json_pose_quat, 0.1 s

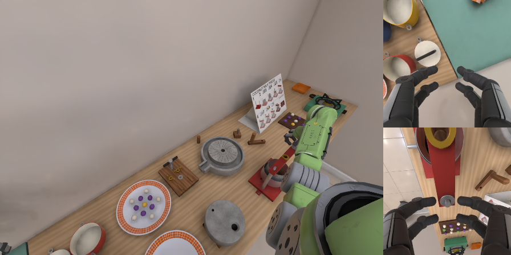R 479 -688 200, 18 -20 -96, 93 36 9, 35, tips 18 -26 131, 18 25 131, -18 24 131, -18 -24 131. L 373 548 190, -1 0 -100, 6 100 0, 36, tips 19 26 147, 18 -26 146, -18 -25 146, -18 25 146. Base. Camera 112 -25 849, 69 -21 -69, -29 -96 0
{"right": {"position": [0.479, -0.688, 0.200], "rotation": [0.132, 0.565, 0.814, -0.034], "gripper": 0.035, "thumb": [0.018, -0.026, 0.131], "index": [0.018, 0.025, 0.131], "middle": [-0.018, 0.024, 0.131], "ring": [-0.018, -0.024, 0.131]}, "left": {"position": [0.373, 0.548, 0.190], "rotation": [0.005, -0.028, -1.000, -0.001], "gripper": 0.036, "thumb": [0.019, 0.026, 0.147], "index": [0.018, -0.026, 0.146], "middle": [-0.018, -0.025, 0.146], "ring": [-0.018, 0.025, 0.146]}, "base": [0.000, 0.000, 0.000]}

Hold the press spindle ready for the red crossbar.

{"right": {"gripper": 0.033, "thumb": [0.018, -0.025, 0.131], "ring": [-0.018, -0.025, 0.131]}, "left": {"position": [0.373, 0.548, 0.189], "index": [0.018, -0.027, 0.146], "middle": [-0.018, -0.026, 0.146]}}
